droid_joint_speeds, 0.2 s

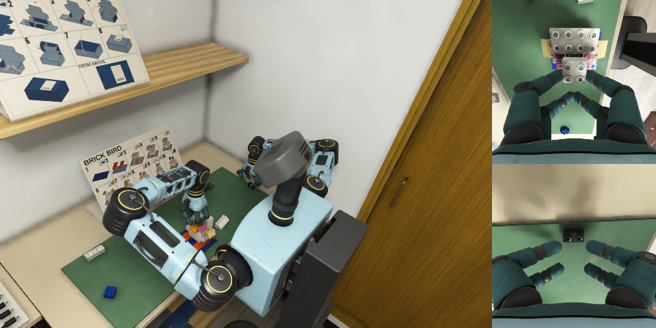R joints 100 81 -116 99 -91 74 19, 427 -441 37, 0 0 -100, -100 2 0, 28, tips 19 -22 109, 19 22 109, -19 22 109, -19 -22 109. L joints 109 14 -105 104 106 -76 86, 383 -21 141, 0 0 -100, -100 -1 0, 25, tips 19 21 130, 19 -20 131, -19 -5 128, -19 5 128. Torso joints 657. Base. Camera -180 582 1027, 43 -68 -59, -78 -61 14

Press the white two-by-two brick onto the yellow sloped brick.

[0.00, 0.00, 0.00, 0.00, 0.00, 0.00, 0.00, 0.75, 0.000, 0.000, 0.000, 0.000, 0.000, 0.000, 0.000, 0.000, 0.000, 0.000, 0.000, 0.000, -0.06, -0.03, -0.05, -0.01, -0.07, 0.05, 0.02, 0.91, 0.000, 0.000, 0.000, 0.000, 0.000, 0.000, 0.000, 0.000, 0.000, 0.000, 0.000, 0.000, 0.000, 0.000, 0.000, 0.00]
